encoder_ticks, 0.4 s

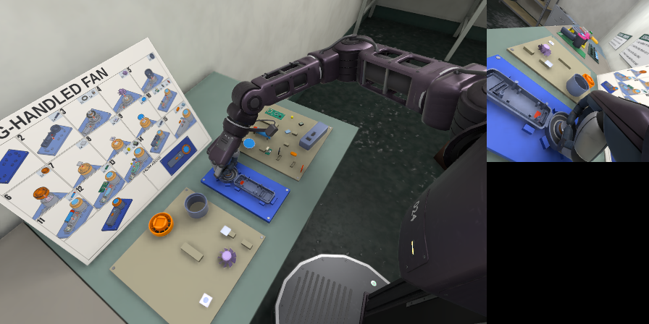R joints 71 47 -85 98 93 -49 -29, 487 -88 17, 1 1 -100, 29 96 1, 0, tips 14 30 86, 16 47 87, 5 37 57, -8 33 51, -18 33 46. Torso joints 597. Base. Camera 278 238 561, 27 -55 -79, -91 -42 -2
2858,2586,1082,3167,3109,1491,1717,0,14,30,86,16,47,87,5,37,57,-8,33,51,-18,33,46,597,0,0,2048

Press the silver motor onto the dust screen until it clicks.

2878,2590,1090,3189,3109,1466,1743,0,15,32,88,16,47,90,5,37,55,-8,33,50,-18,34,44,597,0,0,2048
